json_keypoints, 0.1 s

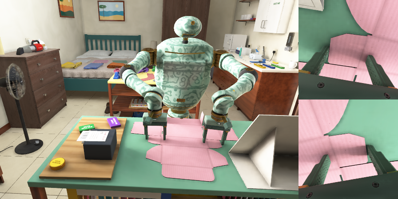R 625 -140 815, 0 5 -100, 0 -100 -5, 76. L 623 133 814, 0 -5 -100, -1 -100 5, 75. Base. Camera 1405 -89 1325, -92 -10 -37, -11 99 1
{"right": {"points": [625.0, -146.4, 934.3, 625.3, -92.5, 817.0, 625.6, -188.0, 812.0]}, "left": {"points": [623.3, 139.1, 934.1, 622.8, 86.2, 816.5, 623.6, 180.6, 812.0]}, "base": [0.0, 0.0, 0.000]}

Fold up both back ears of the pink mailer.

{"right": {"points": [625.6, -141.7, 932.6, 625.8, -86.8, 815.8, 626.0, -181.7, 809.9]}, "left": {"points": [623.4, 135.0, 933.4, 622.7, 81.4, 816.1, 623.4, 175.6, 811.0]}, "base": [0.0, -0.1, 0.000]}
